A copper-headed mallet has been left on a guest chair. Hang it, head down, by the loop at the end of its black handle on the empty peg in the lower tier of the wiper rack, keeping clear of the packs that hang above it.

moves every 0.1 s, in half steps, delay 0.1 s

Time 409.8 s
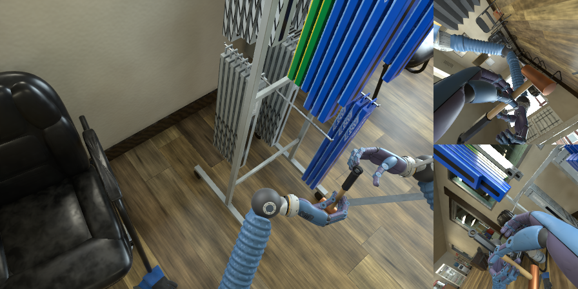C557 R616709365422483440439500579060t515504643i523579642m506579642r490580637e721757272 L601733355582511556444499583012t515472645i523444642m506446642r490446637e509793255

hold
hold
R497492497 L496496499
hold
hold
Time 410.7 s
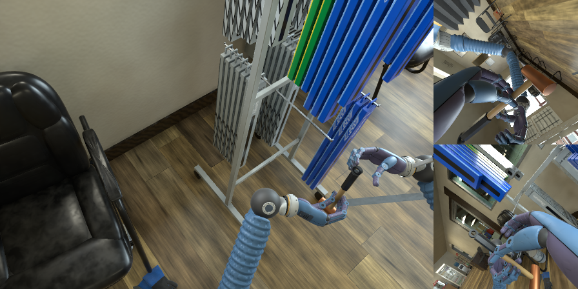C557 R615708365422483440439500579060t515504643i523579642m506579642r490580637e721757272 L600733355582511556444499583012t515472645i523444642m506446642r490445637e509793254

R445490471496496499500t499500500i500499500m500499500r500496500
R454490470498498499500t500510501i500495499m500497499r500497500
R465490474498500499500t500502500i500499500m500499500r500499500
R478492479t500504501i500498500m500498500r500499500e499500502
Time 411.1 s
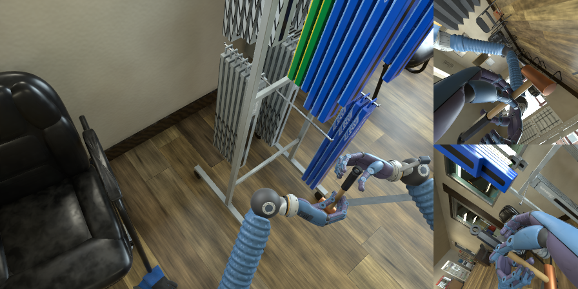C557 R603707358424481437436503577048t515511644i523573642m506574642r490573637e718758274 L600733355582511556444499583012t515472645i523444642m506446642r490445637e509793254

R484492486t500497500i500500501m500499501e499498502
Re497500501
hold
hold
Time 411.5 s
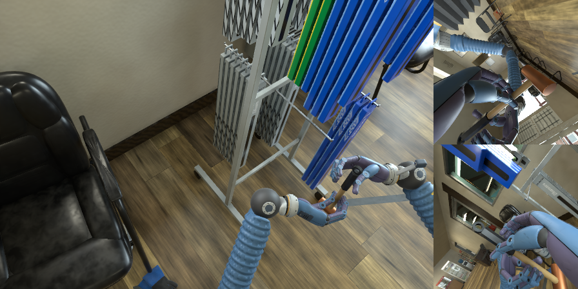C557 R599706355424481438436504577045t515512645i523572642m506572642r490572637e718758273 L600733355582511556444499583012t515472645i523444642m506446642r490445637e509793254

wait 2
R500496496
Ri500498500m500498500r500498500
R503500499t500504500i500494500m500495500r500495500
R504502501m500495500r500495500 Lt498474497i498514494m499507497
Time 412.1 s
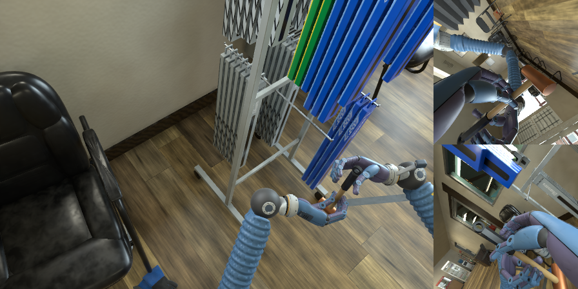C557 R599706355424481438436504577045t515511645i523572643m506572642r490572637e718758273 L600733355582511556444499583012t515472645i523444642m506446642r490445637e509793254

Rt500504500i500494500m500495500r500495500
R501498498500498500500t500504500i500494500m500495500r500495500
Rt500504500i500494500m500495500r500495500
Rt500504500i500494500m500495500r500495500
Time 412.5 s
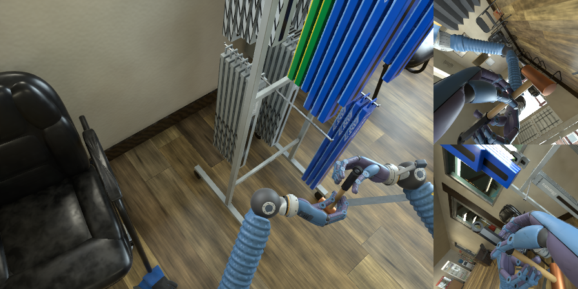C557 R600707356424481437436504576032t515516645i523563643m506564642r490565637e718758273 L600733355582511556444499583012t515472645i523444642m506445642r490445637e509793254

Rt500504500i500494500m500495500r500495500
Rt500499500i500497500m500495500r500495500
Ri500500499m500495500r500495500
Rm500495500r500495500
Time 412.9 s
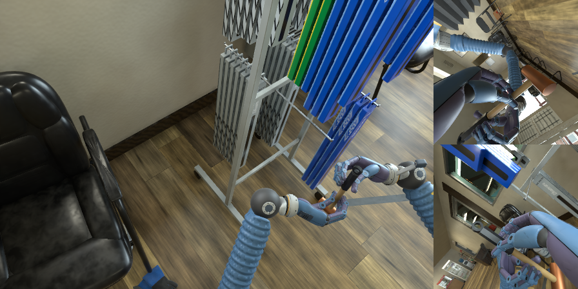C557 R600707356425481437435504576024t515519645i523558643m506559642r490559637e718758273 L600733355582511556444499583012t515472645i523444642m506445642r490445637e509793254

Rm500494500r500495500
Rt500507501i499495499m500499499r500499499
Rt500519500i498490497m500497497r500497499
Rt501530499i498486495m500494496r500496498
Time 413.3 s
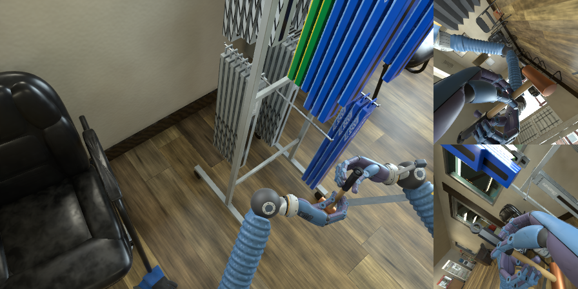C557 R600707356425481437435504576023t515517645i523557642m506554643r490555638e718758273 L600733355582511556444499583012t515472645i523444642m506445642r490445638e509793254

Rt501530499i498485494m500492496
Rt502529498i498483493m500490495r500494498
hold
hold
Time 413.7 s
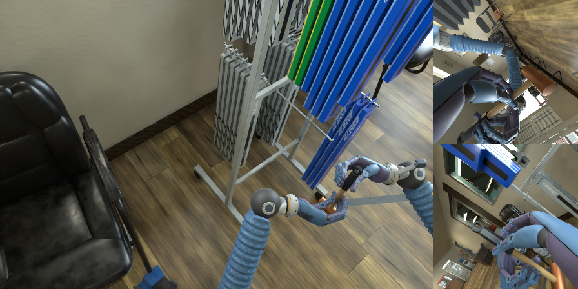C557 R600707356425481437435504576019t515522645i523556642m506555642r489555638e718758273 L600733355582511556444499583012t515472645i523444642m506445642r490445638e509793254

Rm499491496
L501496498t499487499i499507497m500504498r500503499
Lt499500500i500501500m500501500r500501500
Lt500501500i500499500m500499500r500499500
hold
Lt500499500i500499499m500499499r500499500
Lt499500500m500499499r500498500
Lt499504501i500496500m500495500r500495500
